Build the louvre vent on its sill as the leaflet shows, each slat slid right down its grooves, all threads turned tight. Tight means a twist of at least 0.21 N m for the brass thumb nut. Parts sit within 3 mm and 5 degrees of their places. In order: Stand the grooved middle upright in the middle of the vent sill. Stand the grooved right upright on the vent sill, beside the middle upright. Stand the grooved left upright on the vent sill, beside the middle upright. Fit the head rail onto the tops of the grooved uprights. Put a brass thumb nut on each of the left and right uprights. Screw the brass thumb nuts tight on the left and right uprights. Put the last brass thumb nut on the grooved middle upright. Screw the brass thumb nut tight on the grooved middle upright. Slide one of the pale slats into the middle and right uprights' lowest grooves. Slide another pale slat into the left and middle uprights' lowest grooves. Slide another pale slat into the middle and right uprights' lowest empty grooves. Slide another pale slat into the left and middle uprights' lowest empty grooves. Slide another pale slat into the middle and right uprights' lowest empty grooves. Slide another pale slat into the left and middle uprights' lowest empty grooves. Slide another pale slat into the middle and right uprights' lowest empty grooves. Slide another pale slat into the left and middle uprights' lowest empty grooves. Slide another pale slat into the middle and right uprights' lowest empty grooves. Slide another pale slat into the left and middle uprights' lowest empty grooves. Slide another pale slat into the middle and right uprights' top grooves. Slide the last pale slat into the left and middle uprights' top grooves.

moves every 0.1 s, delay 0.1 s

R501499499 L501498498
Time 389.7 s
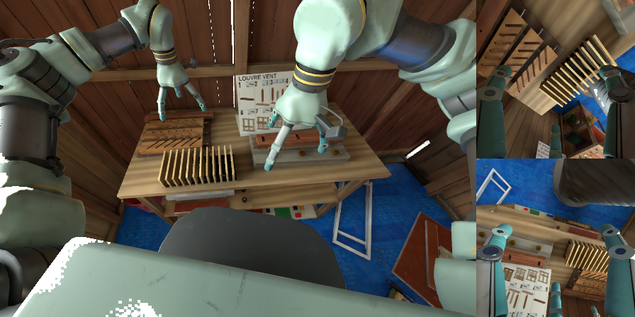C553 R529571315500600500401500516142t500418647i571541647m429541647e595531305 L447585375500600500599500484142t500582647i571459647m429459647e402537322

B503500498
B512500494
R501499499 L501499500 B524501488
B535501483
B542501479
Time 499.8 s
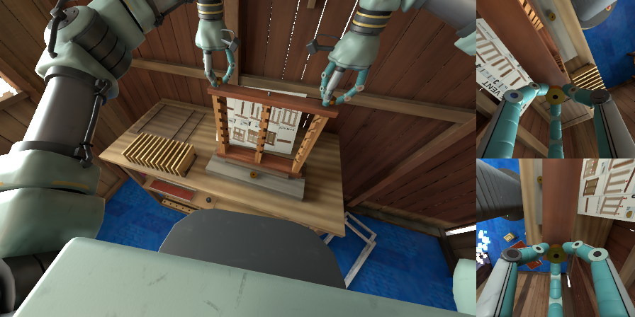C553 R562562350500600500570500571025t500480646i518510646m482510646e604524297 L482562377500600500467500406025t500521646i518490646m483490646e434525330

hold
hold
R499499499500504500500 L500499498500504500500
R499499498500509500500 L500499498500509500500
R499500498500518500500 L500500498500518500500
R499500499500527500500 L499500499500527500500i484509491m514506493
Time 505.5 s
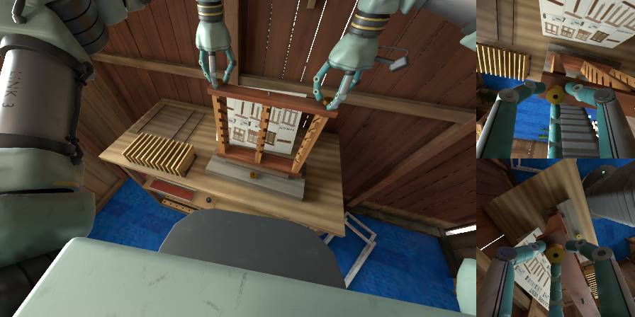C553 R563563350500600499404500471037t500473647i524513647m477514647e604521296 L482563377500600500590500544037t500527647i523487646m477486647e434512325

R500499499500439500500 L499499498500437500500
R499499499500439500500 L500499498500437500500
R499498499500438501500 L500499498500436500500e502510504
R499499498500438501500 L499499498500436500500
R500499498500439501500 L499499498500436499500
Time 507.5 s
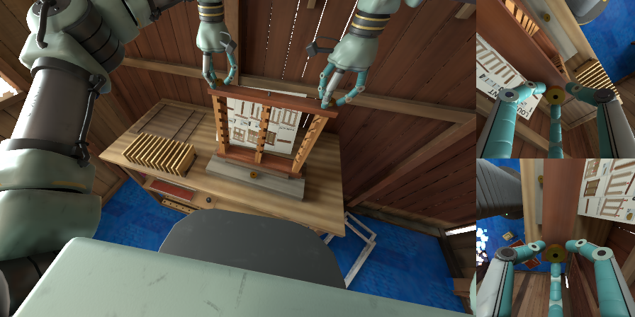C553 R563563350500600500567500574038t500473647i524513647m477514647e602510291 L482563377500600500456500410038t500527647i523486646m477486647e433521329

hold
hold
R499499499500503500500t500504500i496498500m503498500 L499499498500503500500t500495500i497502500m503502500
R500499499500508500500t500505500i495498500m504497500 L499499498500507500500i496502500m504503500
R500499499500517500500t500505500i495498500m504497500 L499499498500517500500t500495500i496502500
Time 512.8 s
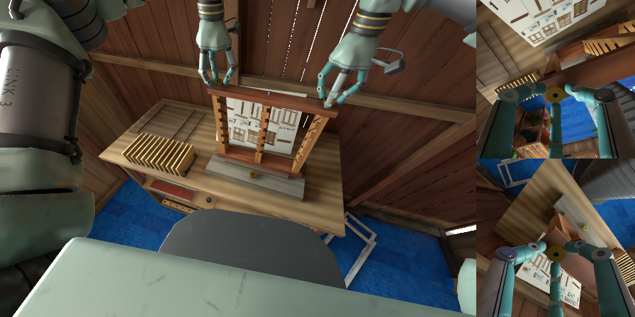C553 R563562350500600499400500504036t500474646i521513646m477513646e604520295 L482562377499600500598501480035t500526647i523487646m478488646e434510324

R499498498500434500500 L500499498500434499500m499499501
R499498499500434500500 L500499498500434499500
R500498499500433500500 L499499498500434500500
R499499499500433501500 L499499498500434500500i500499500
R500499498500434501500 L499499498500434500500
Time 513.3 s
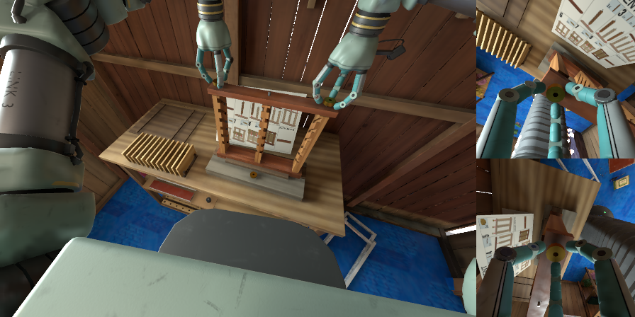C553 R563562350501600499453500412038t500473646i523514647m477514647e604516294 L482562377500600500560500580038t500527646i524487647m477487647e434512325

R500499498500434500500 L500499498500434500500
R500498498501434500500 L500499499500433500500
R499498499500434500500 L500499499501433500500
R499499498500434500500e497499502 L499499498501434500500e503510505
R499499499500433500500 L499499498500434500500
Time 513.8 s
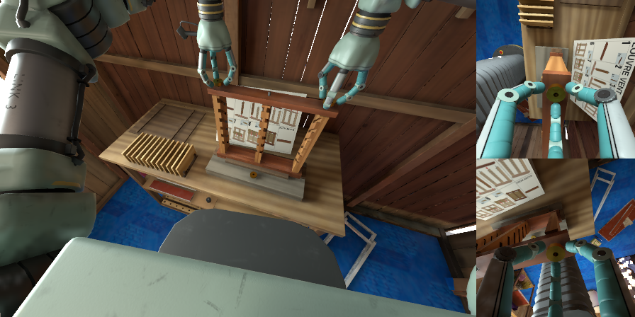C553 R563562350501600500551499414038t500473646i523514647m477514647e603512292 L482562377500600500463500593038t500527646i524486647m477487647e434513326

R500499499500433501500 L499499498500434500500
R500499499500434501500 L500499499500434500500
R500498498500434500500 L500499498500434500500
R500499498500434500500 L500499498500434500500
R500499498500433500500 L499499498500434500500
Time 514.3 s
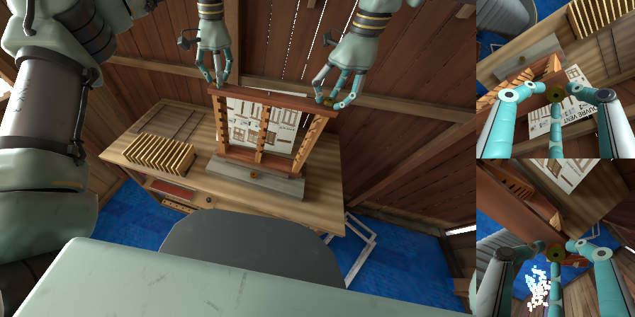C553 R563562350500600500600500499038t500473646i523514647m477514647e603511292 L482562377500600500402500518038t500527646i524486647m477487647e433516327

R499499499500434501500 L499499498501434500500
R499498499500434500500 L499499498500434500500
R499499499500434500500 L499499498500434500500
R499498498500437500500 L500499499500437500500
R500499498500456500500 L500499498501456500500
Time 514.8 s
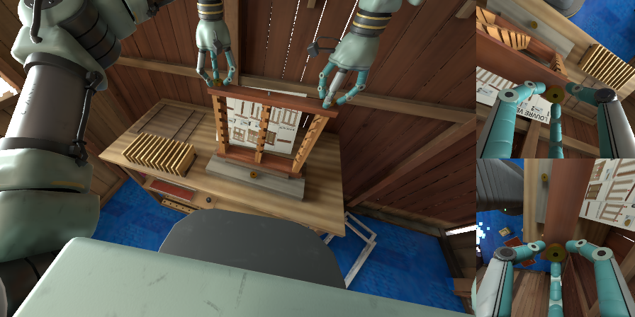C553 R563562350500600500562500579038t500473646i523514647m477514647e602508291 L482562377500600500426500433038t500527646i524486647m477487647e433519328

R500498498500478500500 L500499498
hold
hold
R499499499
hold
hold
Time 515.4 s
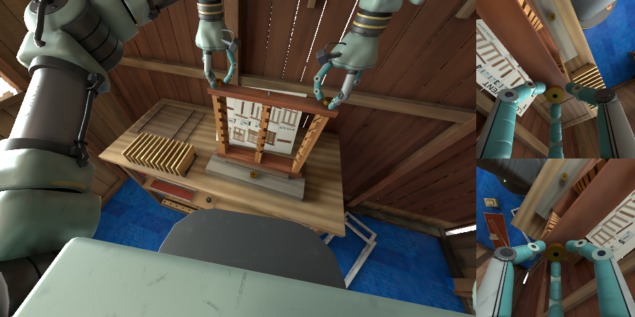C553 R563562350500600500517500599038t500473646i523514647m477514647e602508291 L482562377500600500466500406038t500527646i524486647m477487647e433520328

hold
L500499499
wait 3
R500499498500503500500t500503501i496497500m504497500 L499499498500502500500t500496500i497502500m504502500
R500499498500507500500t500504501m505497500 L499499498500507500500t500495500i496503500m505503500
R500499498500517500500t500504501i495497500m505497500 L499499498500517500500t500495500i496503500m505503499
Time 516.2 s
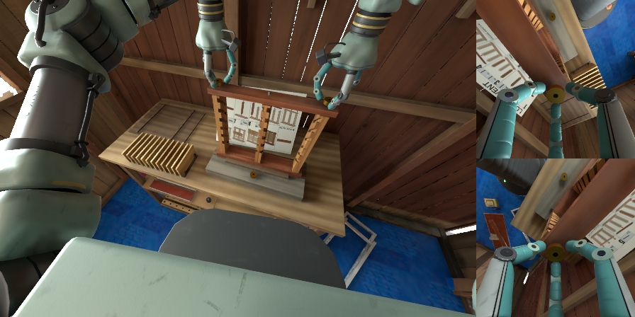C553 R563562350500600500517500599038t500473646i523514647m477514647e602508291 L482562377500600500466500406038t500527646i523486647m477487647e433520328

R499499499500527500500t500506500i495497500m505497500 L500499498500528500500t500495500i496503500m505503499
R499499499500543500500t500506500i495497500m501499500 L500499498500542500500t500495500i496502500m501500499
R499499499500556500500t500502499i497499499m503498499 L499499498500554500500t500496499i495503498m506503498
R500499499500564500500t500510495i487493493m513491493 L499499498500562500500t500488494i485511491m517509491
R500499499500567499500t500518490i476487485m524484485 L499499499499565500500t500480489i476517483m527515483
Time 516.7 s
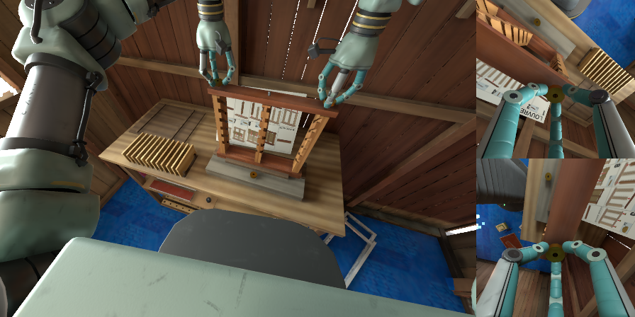C553 R563562350500600499562501579027t500479648i519510648m481512648e602508291 L482562377500600500426500433027t500521647i518488647m480489647e433519328

R500499499500567499500t500524487i470484480m529481479 L499499499499565500500t500478487i473518481m529516480
R500498498500567499500i471485480 L500498499500565500500i474518482m528516482
R500498498501567500500e501509505 L499498498500565500500m527516482
R500498498501567500500i471486481 L499498498500566500500
R500498498500567500500 L499498498500566500500i475518482
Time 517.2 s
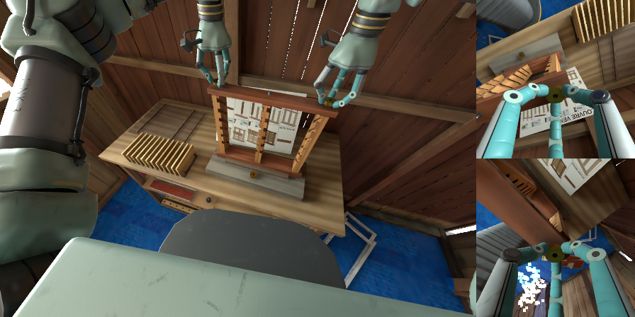C553 R563563350500600499599500488024t500480646i517509646m483511646e602510291 L482562377500600500403500526024t500519646i517489646m483490646e433516326

R500498498500567500500 L500498498500565500500
R500498498500568499500 L500498498500565500500
R500498498500568499500 L499498498500565501500
R500498498500567499500 L499498498500566500500
R500498498500567500500 L499498498500565500500
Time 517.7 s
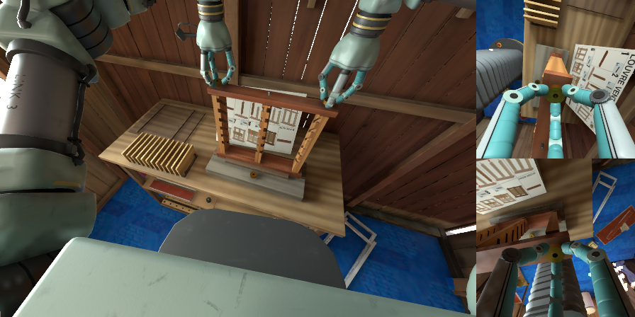C553 R563563350500600499540499408024t500480646i517509646m483511646e603513292 L482563377499600500470500595024t500520646i517489646m483490646e434513326

R499498498500567500500 L500498499500565500500
R499498498500568500500m527480480 L500498499500565500500
R499498498500567499500e499512507 L500498498500566500500
R499498498500567499500 L500498498500566500500e504502502
R499498498500567500500 L500498498500566500500
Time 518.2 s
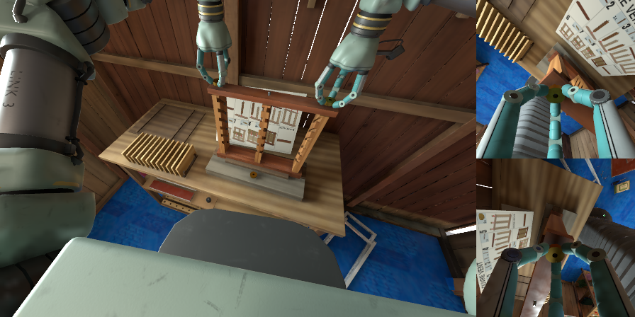C553 R563563350500600499442499419024t500480646i517510646m483511646e604517294 L482563377499600500564500577024t500520646i517489646m483490646e434511325

R499498498500567500500 L500498498500565500500
R499498498500567500500 L499498497500565500500i476519482m526517482
R499498498499567500500 L499498497500565500500
R499498498500568500500 L499498497500565500500
R499498498500568500500 L500498498500565500500
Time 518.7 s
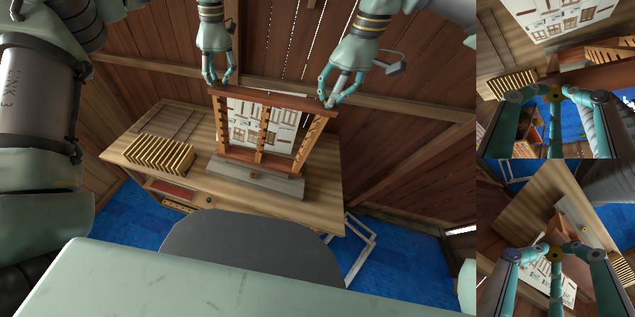C553 R563563350500600499400500508024t500480646i517510646m483511646e605522295 L482563377500600500599500486024t500520646i517489646m483490646e434511324

R499498498500567499500 L500498498500566500500
R499498498500567500500 L500498498500566500500
R499498499500567500500 L499498498500566500500m525516483
R499498499500564500500 L499498498500561500500
R500498499500544500500 L499498498500543501500
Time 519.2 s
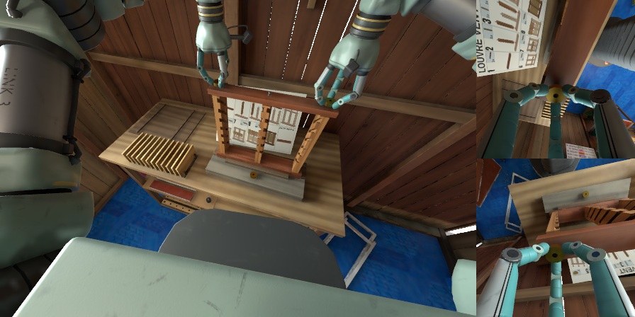C553 R563563350500600500457500590024t500480646i517510646m483511646e605526297 L482563377500600500541500409024t500520646i517490646m483490646e434510324

R500498498500522500500
L500498497500506500500
hold
hold
L499498498
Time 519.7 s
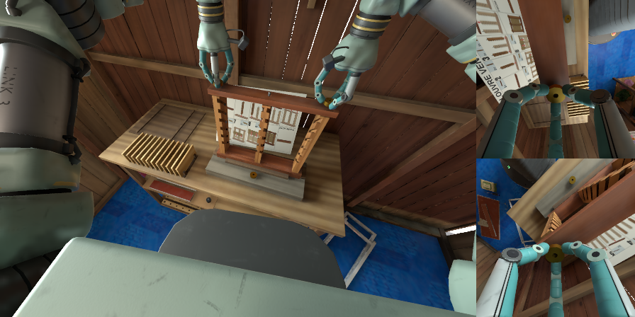C553 R563563350500600500495500600024t500480646i517510646m483511646e605528298 L482563377500600500504500400024t500520646i517490646m483490646e434509324

hold
hold
R499497498i471487481m527479480 Lt500477488i476519483m524517484
hold
hold
R500497498500495500500t500512495i485492492m515489492 L499499498500495500500t500488495i487510493m513509493
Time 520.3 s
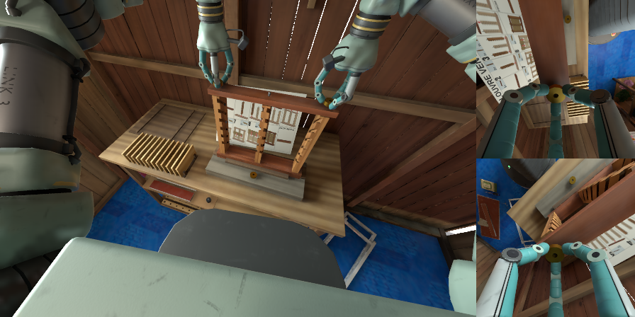C553 R563563350500600500494500600024t500480646i516510646m482510647e605528298 L482563377500600500505500400024t500520646i518490646m483491646e434509324

R500498498500488500500t500501500i500499500m501500500 L499500498501488500500t500500499i499500500m501500500
R500498498500470500500t500499500i502500500m499501500 L499500498501470500500t500501500i501499500m499499500
R500498499500453500500t500497500i503501500m499502500 L499500498500453500500t500502500i501498500m497499500
R500499499500440500500t500497499i503501499m498502499 L499500499500441500500t500503500i502498500m497499500
R500499499500436500500t500495499i505502499m497503499 L500500499500438500500t500503500m497500500
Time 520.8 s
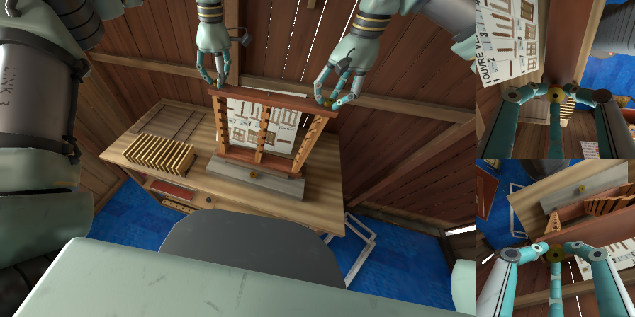C553 R563563350500600500455500589030t500477647i519512647m480512647e605526297 L482563377500600500543500410030t500523646i520489646m481488646e434509324

R500499499500436500500t500496500i504502500e498494499 L500499499500438500500
R499498499501436500500m498501500 L500499498500437500500t500501500i502499500m498499500
R499499499501436500500 L499498498500437500500t500501500m498499500
R499499498500435500500 L499499498500437500500t500501500m498499500
R500499498500436500500 L499499498501437500500t500501500
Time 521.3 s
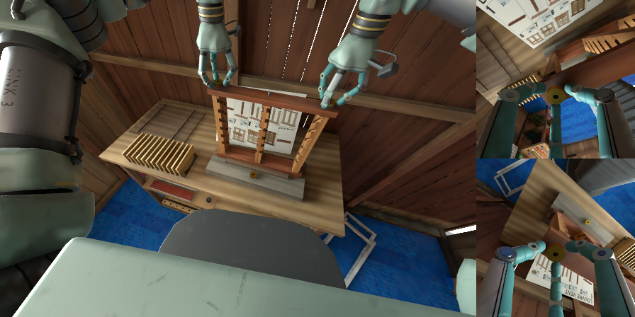C553 R563563350500600500401500512038t500473647i523514646m477514646e605522296 L482563377500600500599500484036t500526646i523487646m478487646e435510324

R499499498500436500500 L499499498501437500500
R499498499501436500500 L500499498500437500500t500501500
R499498499500436500500 L500499498500437500500e504509504
R500498499500436500500 L500499498500437500500
R500499499500436500500 L499499498500437500500
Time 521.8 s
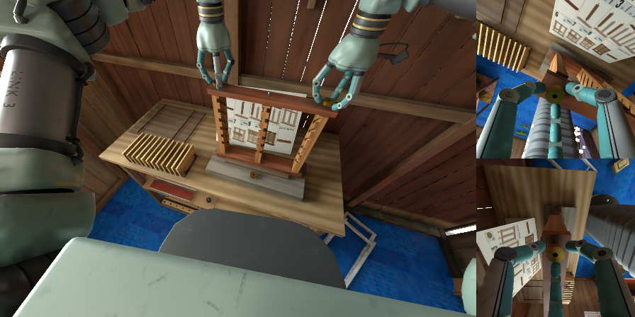C553 R563563350500600500436500423038t500473647i523514646m477514647e605518294 L482563377500600500569500573037t500527646i523487646m477487646e434512325

R500499498501435500500 L499499499500437500500
R499499498501435500500 L499499499500437500500
R500499498500436500500 L499499498500437500500
R499498498500436500500 L500498498500437500500
R499498499500436500500 L499499498500437500500
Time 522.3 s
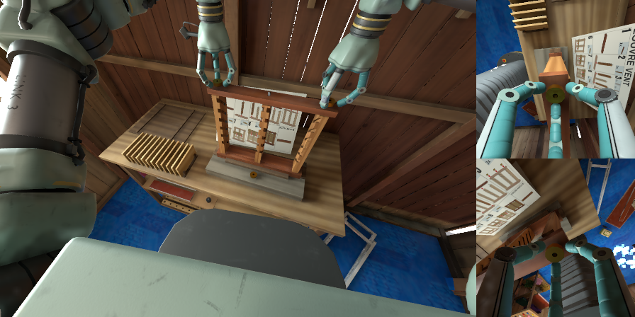C553 R563563350500600500520500402038t500473647i523514646m477514647e604514293 L482563377500600499488501599037t500527646i523487646m477487646e434514326

R499499499500436501500 L500499498500438500500
R500499499500436501500 L499499498500438500500
R500499498500436500500 L499499498500437500500
R500499498501435500500 L500499498500437500500
R500499498501435500500 L500499498500437500500
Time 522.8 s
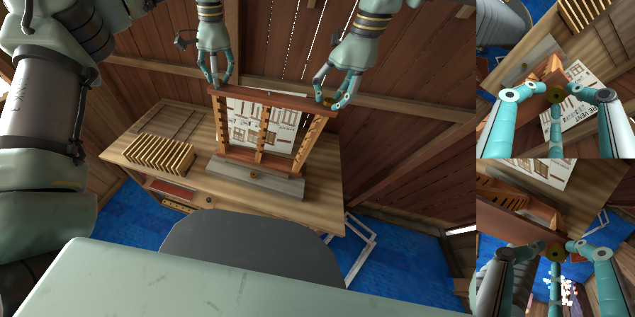C553 R563563350500600499596500472038t500473647i523514646m477514647e603511292 L482563377501600500407501538037t500527646i523487646m477487646e433516327

R500498499500436501500 L500499498500437500500
R500498499500436500500 L499499499500437500500
R499499499500436500500 L499499499500437500500e504511505
R499499498501436500500 L499499499500437500500
R499499498500436500500 L500499498500437500500
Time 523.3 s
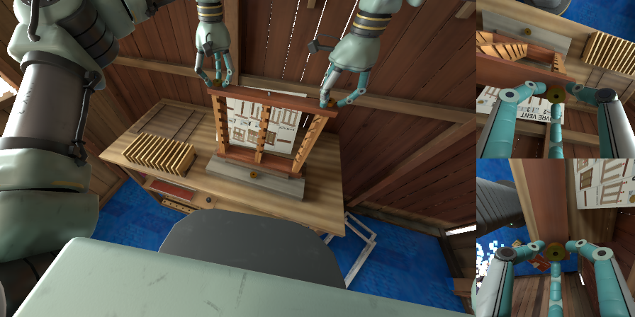C553 R563563350500600499576501565038t500473647i523514646m477514647e602509291 L482563377500600500417500445037t500527646i523487646m477487646e433518328

R500498499500439500500 L500499498500441500500
R499498498500457500500 L500499498500459500500
hold
hold
R500499499 L500499498500499500500
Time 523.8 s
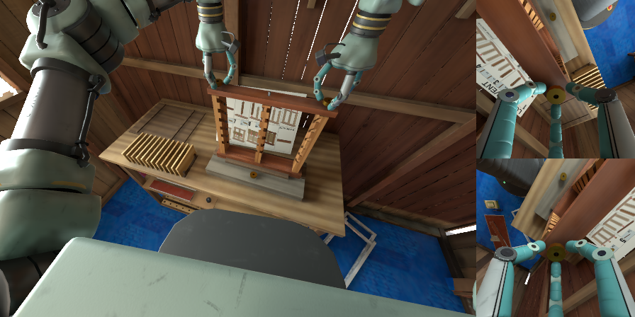C553 R563563350500600500519500598038t500473647i523514646m477514647e602508290 L482563377500600500467500405037t500527646i523487646m477487646e433521329

R500499499500500500500
hold
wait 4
R500500499
hold
hold
